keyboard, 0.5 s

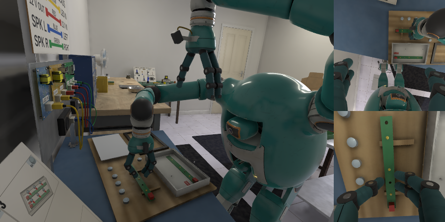R -69 390 535, 0 100 0, 86 0 51, 18, tips 0 -18 145, 12 17 147, -12 17 147. L 80 64 466, 0 100 0, -48 0 88, 126, tips 0 75 145, 12 -74 147, -12 -74 147. Base. Camera 445, 2 28 96, 100 -7 0

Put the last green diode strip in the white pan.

R> f20 x6 thumb 0 2 0 index 0 -2 -1 middle 0 -1 0
